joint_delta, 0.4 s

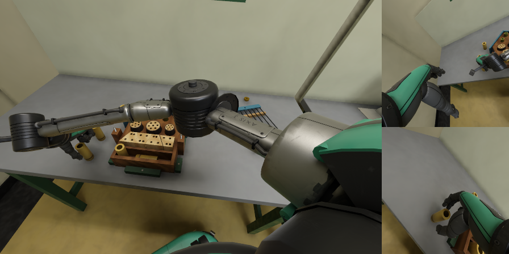R joints 82 -5 -92 69 41 -85 93, 531 132 65, -1 0 -100, 97 -25 -1, 52, tips 15 13 124, 24 80 125, 7 80 125, -10 41 64, -22 40 58. L joints 107 85 -61 117 94 -91 24, 410 331 396, 0 0 -100, -99 16 0, 96, tips 15 12 123, 21 -106 124, 4 -106 125, -13 -107 122, -28 -104 102. Torso joints 272. Base. Head -28 43. Camera 114 -39 505, 58 -34 -74, -46 -88 4

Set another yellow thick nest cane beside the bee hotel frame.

R512503513511507485493501t500500500i500500500m500500500r500499502l501499502 B500500500
